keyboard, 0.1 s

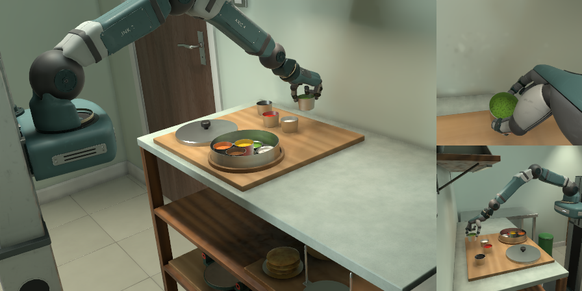R 230 495 1541, -2 87 50, 100 0 3, 30, tips 15 16 124, 15 78 126, 6 44 66. Camera 606, -4 38 92, 99 10 0

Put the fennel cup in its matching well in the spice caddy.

> a16 r6 s14 e1 x14
